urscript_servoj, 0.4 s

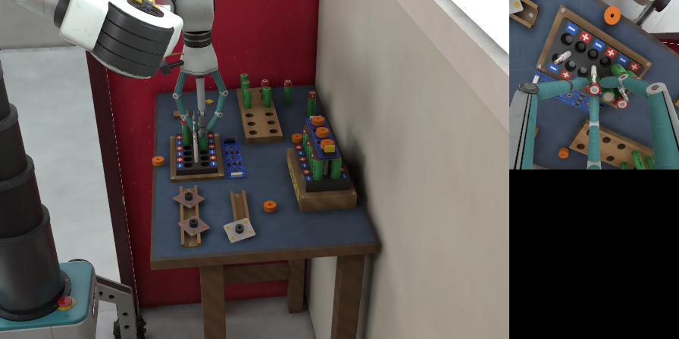R joints 68 30 -98 114 64 -81 -1, 452 -20 68, 0 0 -100, 2 100 0, 21, tips 0 -16 200, 14 8 199, -15 9 199. Torso joints 456. Camera 410 -1320 804, 10 83 -55, 99 -12 -1
servoj([1.1846, 0.5161, -1.7123, 1.9981, 1.1162, -1.4206, -0.0134])
rq_move(225)
set_thumb([0.000, -0.016, 0.200])
set_index([0.014, 0.008, 0.199])
set_middle([-0.015, 0.009, 0.199])
set_torso([0.456])

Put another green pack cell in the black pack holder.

servoj([1.2148, 0.5163, -1.6864, 2.0258, 1.1556, -1.4541, -0.0023])
rq_move(224)
set_thumb([0.000, -0.017, 0.200])
set_middle([-0.015, 0.009, 0.200])
